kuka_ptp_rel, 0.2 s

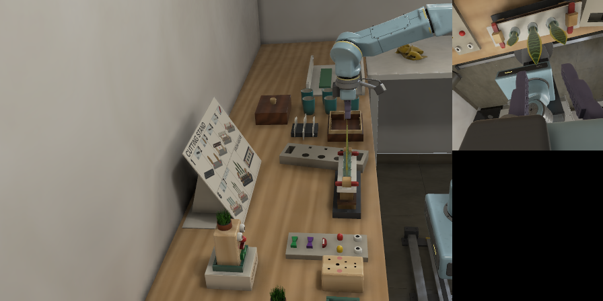R joints 72 4 68 108 -28 83 -24, 426 -45 297, 1 0 -100, -3 -100 0, 40. Torso joints 496. Camera 439 1421 959, 22 -86 -46, -98 -19 -11

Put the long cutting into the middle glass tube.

PTP_REL {A1 3.83, A2 -6.89, A3 -2.57, A4 0.23, A5 5.58, A6 3.10, A7 -9.72}
GRIP(52.4)
